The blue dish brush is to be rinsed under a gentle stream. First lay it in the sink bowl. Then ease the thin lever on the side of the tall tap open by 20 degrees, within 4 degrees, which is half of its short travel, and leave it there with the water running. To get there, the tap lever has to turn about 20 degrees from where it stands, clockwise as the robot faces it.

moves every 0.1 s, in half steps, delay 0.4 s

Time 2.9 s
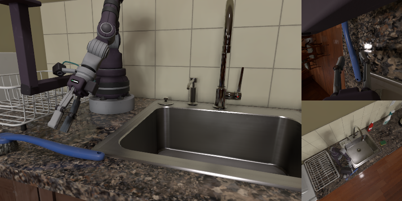C514 R453536349466581451503553585036e475458398

hold
hold
R500500500500500500482
hold
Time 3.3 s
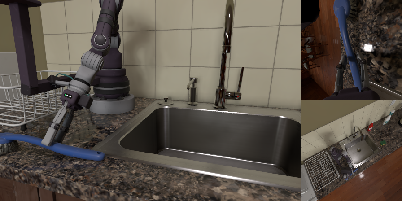C514 R450542345467581451502552585027e474464393

hold
hold
hold
hold
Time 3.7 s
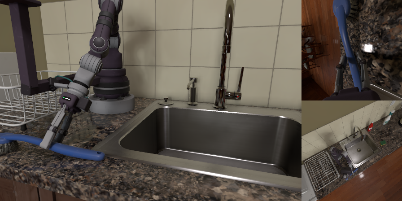C514 R450543345467581451502553585025e474465393

hold
R505488504
R512474508
R522454514
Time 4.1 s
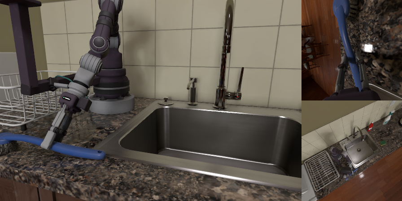C514 R450543345467581451502553585019e474465393

R529444519
R530444520
R529452519
R518470513
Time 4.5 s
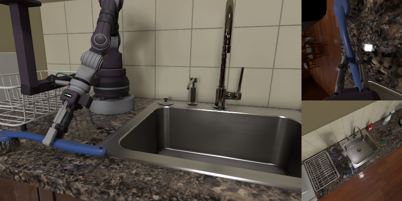C514 R451540346467581451503552585019e474464394

hold
hold
hold
R517498511498488496500
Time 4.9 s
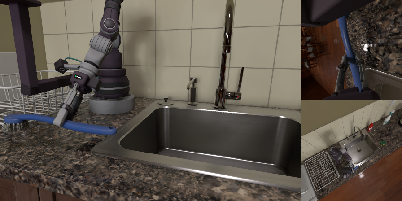C514 R456532349467581451502553585019e476456400

R536498523496474492500
R560498538496456486500
R576500549497444485500
R593502558497432485500
R603504561496424486500
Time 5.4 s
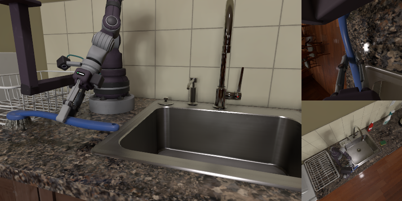C514 R457531350468581451502553585019e476455401

R609506561495420488500
R613506559495418490500
R614508557494416495500
R617510554494416500500
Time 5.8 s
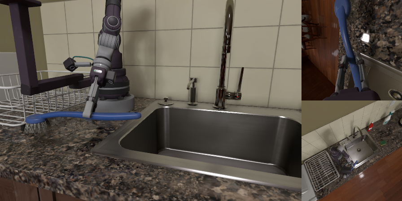C514 R468530357490581443481555581019e475450406

R616514552492416506500
R617516547491418511500
R614522545490418512500
R612528548488418514500
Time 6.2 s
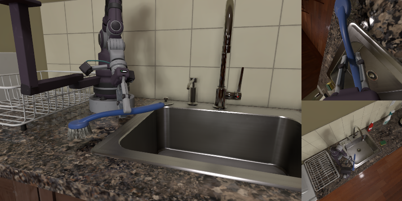C514 R487531367522579443450559563019e475449408

R606540551490418512500
R598554554491418513500
R587570558494420510500
R575584563496424507500
